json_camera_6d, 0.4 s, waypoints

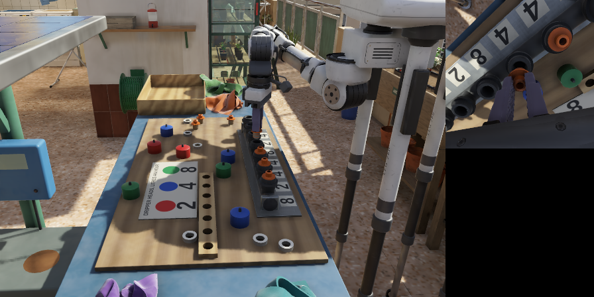R 102 -67 1108, -1 91 42, -38 39 -84, 15. Base. Camera 548, 0 -91 -42
{"arm": {"position": [0.102, -0.067, 1.108], "rotation": [0.926, 0.163, -0.340, -0.377, 0.388, -0.841], "gripper": 0.015}, "base": [0.000, 0.000, 0.000]}

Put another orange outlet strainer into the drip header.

{"arm": {"position": [0.104, -0.045, 1.117], "rotation": [0.926, 0.163, -0.340, -0.377, 0.388, -0.841], "gripper": 0.010}, "base": [0.000, 0.000, 0.000]}
